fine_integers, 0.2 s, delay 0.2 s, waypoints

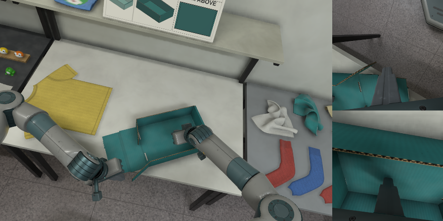R 718 -247 779, 41 30 -86, -60 80 0, 0. L 445 -89 788, 25 -34 -91, -53 74 -42, 0. Base. Camera 194 -204 1745, 54 3 -84, 28 -95 14
71767,-24696,77926,-8324,24906,2208,0,44512,-8925,78754,-9004,27970,-6177,0,0,0,0

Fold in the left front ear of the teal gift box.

71755,-24746,77535,-8327,24935,2263,0,42775,-13613,78754,-9005,28023,-6161,0,-16,2,0
